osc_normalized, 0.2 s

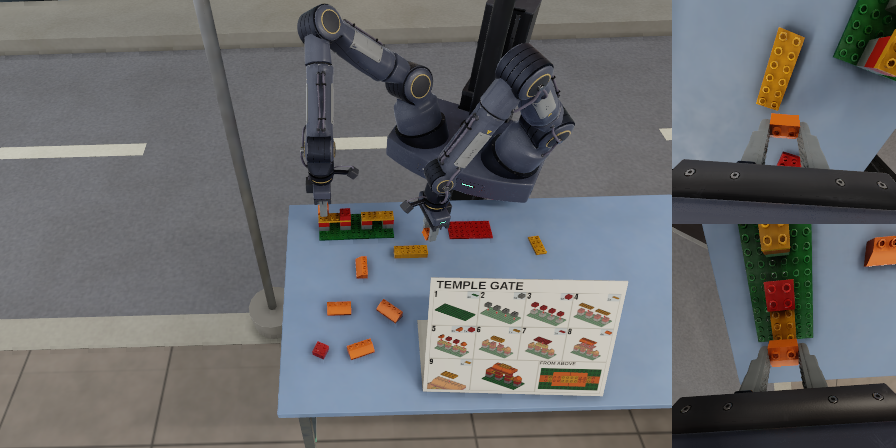R 451 -279 95, 0 0 -100, 86 51 0, 31. L 368 20 65, 0 1 -100, -71 -71 -1, 31. Base. Camera 1269 245 1185, -55 -33 -77, -49 87 -2

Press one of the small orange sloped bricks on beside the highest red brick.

[0.001, -0.008, -0.004, 0.000, 0.000, 0.000, 1.00, -0.027, -0.207, -0.004, -0.008, 0.003, -0.212, 0.97, 0.000, 0.000, 0.000]
